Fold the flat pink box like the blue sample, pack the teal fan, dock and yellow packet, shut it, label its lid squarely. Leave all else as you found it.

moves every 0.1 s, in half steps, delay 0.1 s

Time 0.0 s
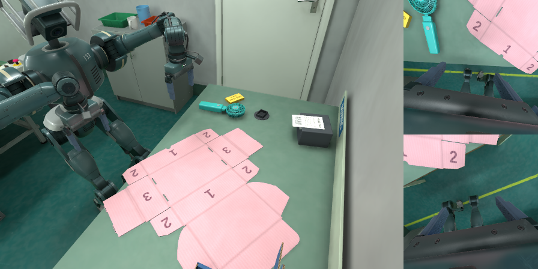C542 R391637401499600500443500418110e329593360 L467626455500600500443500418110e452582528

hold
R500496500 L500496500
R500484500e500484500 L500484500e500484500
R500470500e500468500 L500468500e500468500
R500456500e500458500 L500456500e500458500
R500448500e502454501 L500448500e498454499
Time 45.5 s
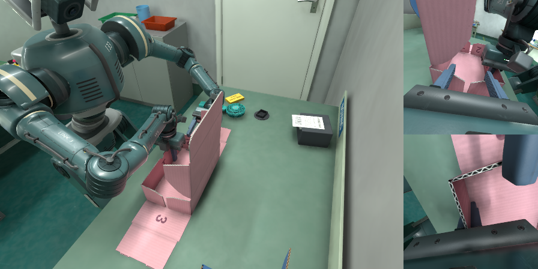C542 R456672406502600499592498461003e435605335 L481650411462520409408500538068e465620524

hold
hold
R496514500501500503529
R496510500
R497506501
R504496498
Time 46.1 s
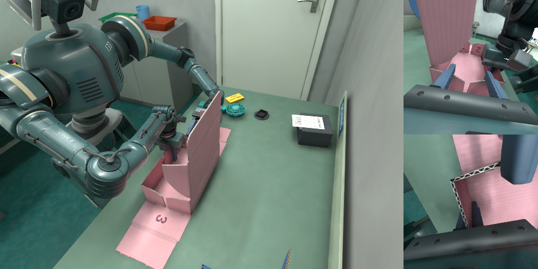C542 R455672406500600500592500462011e435605335 L481650411463519409408501538068e465620524

R505476496 L497512501
R498448499
R497418498 L499514502
R495398492500502500500e510440487 L497516501504500500489
R488404477500508500500e499442474 L497520501
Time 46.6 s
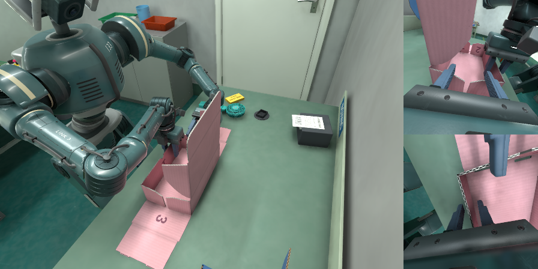C542 R455661405500600500592500461032e436600333 L481650411462519409408500538068e465620524

R477420456500518500500
R460452427501530503500 L498516499
R448478404499540502500 L498518499
R439496392500546500500
R437502386500550500468 L498520499504500498489
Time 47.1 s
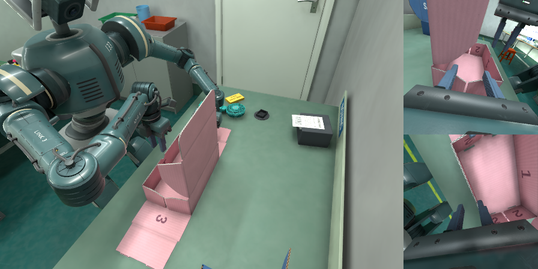C542 R447643391500600500582500443032e428591318 L481650411462519409408500538058e465621524

R444506383501552503500
R450510380501554503500 L501522498504500498500
R461514377500554500500
R472516374500558500500
R484520374499560502500
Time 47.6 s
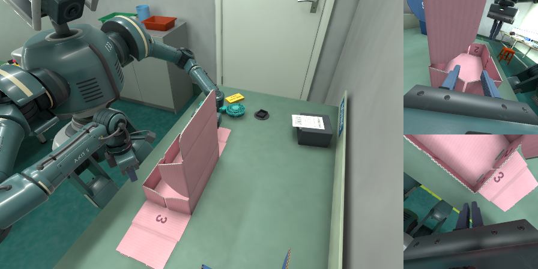C542 R432645359501600500546500411002e391589297 L480651411461519410408499539048e465621524

R493528375499560502500
R506538380500560500500e423488501
R516550386500558500500e452494502
R526560394500556500500e485504502
R528562405499550502500
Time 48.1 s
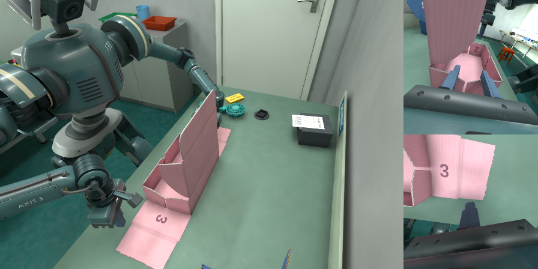C542 R431653327500600500491500400000e364586295 L480651411461519410408499540048e465621523

R526550429498538499500
R518532457498524499500
R510516480
R504506493500504500500
hold
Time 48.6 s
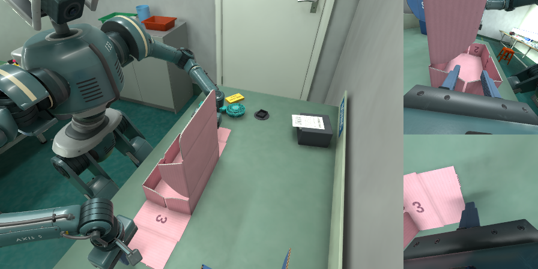C542 R436664310500600500462500408000e366589295 L480651411461519410408499540048e465621523

hold
hold
R503500499
hold
R505500499
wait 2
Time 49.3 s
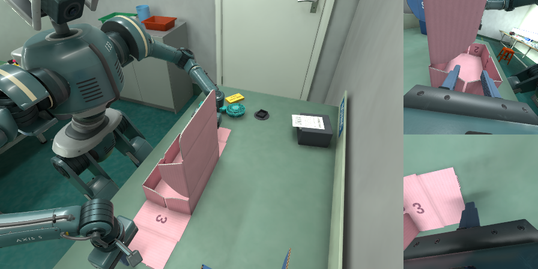C542 R436664310500600500461500408000e366589295 L480651411461519410408499540048e465621523

hold
R504518500497500501500
R505532503493500503500
R505538503493498503500
R507536504493498503500
R509522512496492502500
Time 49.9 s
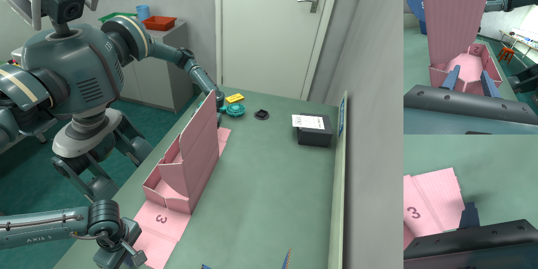C542 R436669311499600496462496408000e369591295 L480651411461519410408499540048e465621523

R512506519498486499500
R510488515494484483500
R509476512491486464500
R509468517495494453500
R509466520505504452500
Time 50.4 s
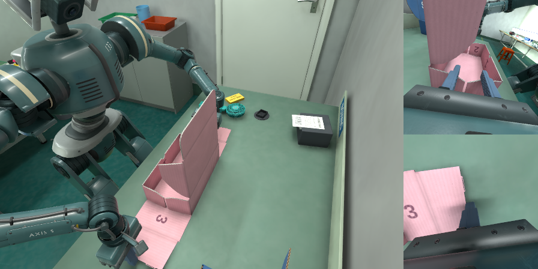C542 R438670312511599489470493405000e366591295 L480651411461519410408499540048e465621523

R510464527520510463500
R514464531532508477500
R519468539536496486500
R525472545532484489500
R530482555530482488500
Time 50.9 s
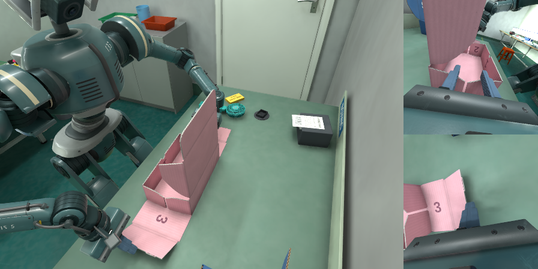C542 R440660317538592503466517408000e351585297 L480651411461519410408499540048e465621523

R531494561531484486515
R513502538536484486500
R490502513540484487500
R483502501541484485524
R494494506543482482500
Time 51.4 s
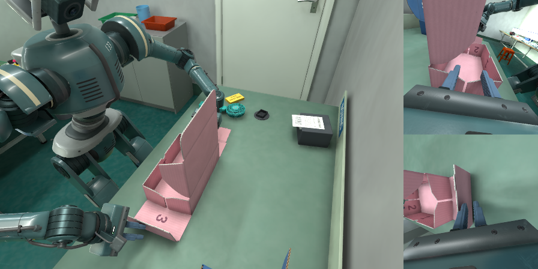C542 R443658327546581536483548414015e350585298 L480651411461519410408499539048e465621523

R509486512547480479532
R520480526544482480500
R527478537541484482527
R531478553531488486500e539520493
R536478565521492492500e534514494
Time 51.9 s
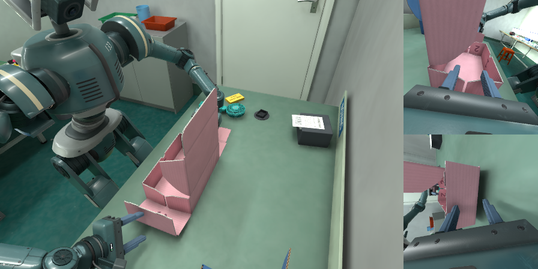C542 R445654331549551570506579439059e353589297 L480651411461519410408499539049e465621523

R534482572502498501500
R530488571483506509500
R527492567472512511500
R524500561467512513500
R520510561470512512500e549476492
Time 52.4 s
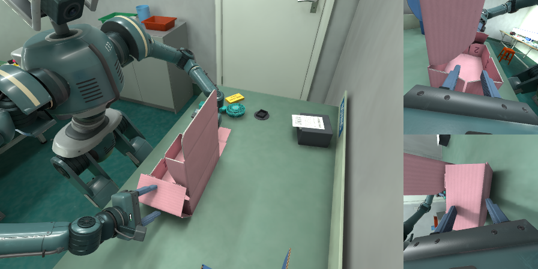C542 R453650347550554568504577436067e359590296 L480651411462519410408499539048e465621523

R517518545470512512500
R510522527470512512494
R505526515469512514500
R502528508466514515489
R501532505466514515500
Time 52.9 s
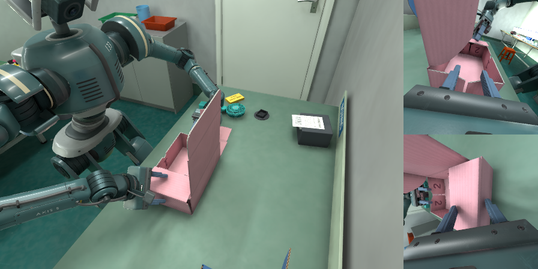C542 R456653359548575545489556418063e373585294 L481651411462519410408500539047e465621523

R501534505467514513493
R500536500467514513500
R499540497467514516490
R497548493466514517492
R496546491467514516490e575516523
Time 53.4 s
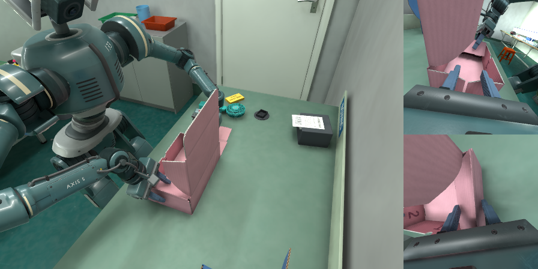C542 R456660360542590514473527408044e389588296 L481651411462519410408499539047e465621523

R494528487469514514486
R494510483472512511479
R493504480482508508500
R493500480492504505490
R493498480498502503490
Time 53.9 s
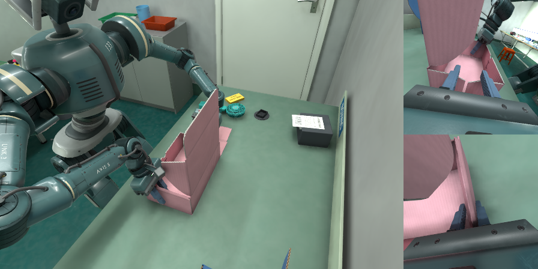C542 R455666358533594488462501407022e404591302 L481651411462519410408499539047e465621523

R493496480499500502481
R495496485
R497496489
hold
hold
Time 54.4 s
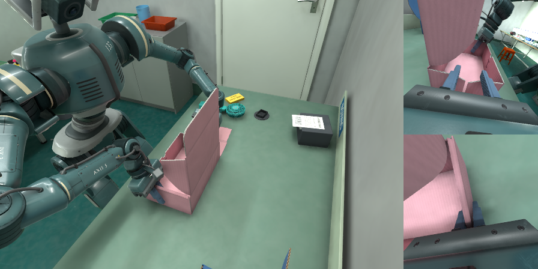C542 R454665356532594487462501407010e402590301 L481651411462519410408499539046e465621523

hold
R498506492500500500507
R498514492502500501500
R498520492
R500522493 L501520503
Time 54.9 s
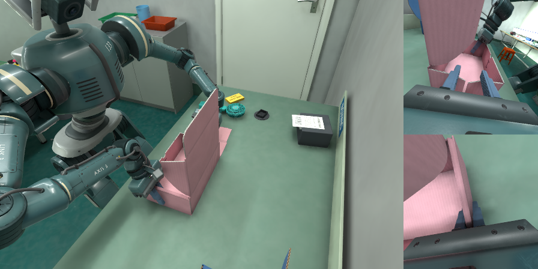C542 R454667356533594487462501408010e402591301 L481651411462519410408499539046e465621523

R500526493
R499528495
R499526495
hold
hold
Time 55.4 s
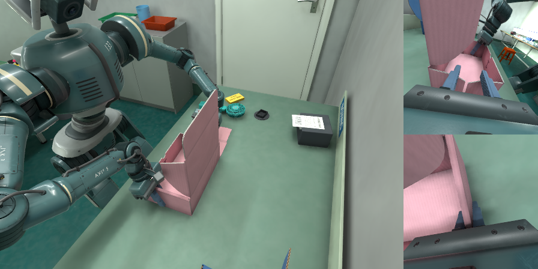C542 R454669356532594487462500408010e402592301 L481651411462519409408500539046e465621523

hold
R500528493
R500534493
R501536494
hold
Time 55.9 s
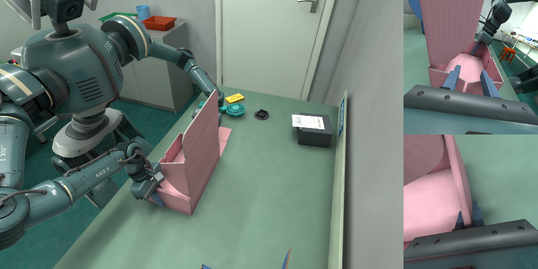C542 R453669356531594487462500408009e402592301 L481651411462519409408500538046e465621523

R501532494
hold
R501530494498500499490
R501520494e502504501
R501510494
R501500494
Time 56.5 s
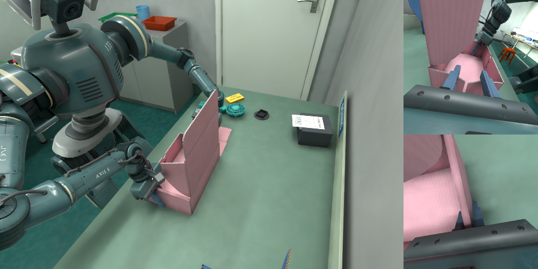C542 R453670356531594487462500408009e403592301 L481651411462519409408499539046e465621523

R501492494
R501490494
hold
hold
hold
